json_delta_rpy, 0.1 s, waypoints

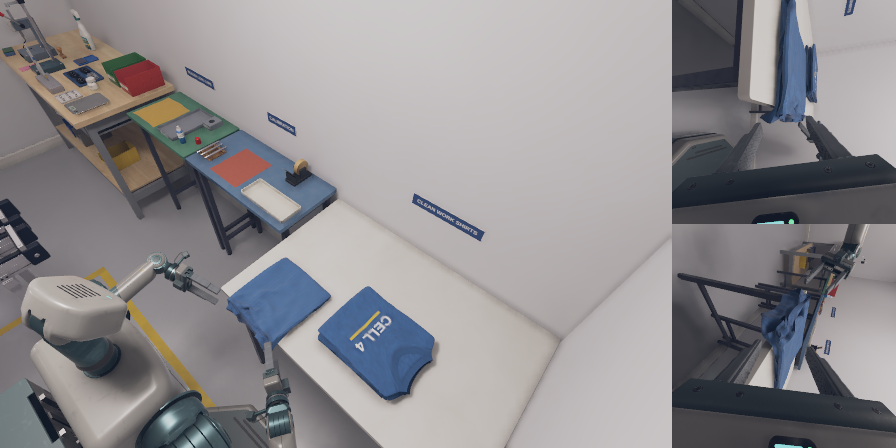R 378 -26 43, 53 79 -31, 11 30 95, 83. L 394 314 41, 29 -90 -33, 17 -29 94, 80. Base. Camera 137 -529 1276, 51 44 -74, 66 -76 0

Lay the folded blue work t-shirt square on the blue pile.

{"right": {"position": {"x": -1.4, "y": 2.9, "z": -21.0}, "rotation": {"roll": 5.2, "pitch": -0.7, "yaw": -1.6}}, "left": {"position": {"x": -2.9, "y": -2.6, "z": -16.6}, "rotation": {"roll": -4.2, "pitch": 0.7, "yaw": 7.0}, "grip": 0.66}, "base": {"forward": 0.5, "left": 0.0, "turn_left": 0.0}}
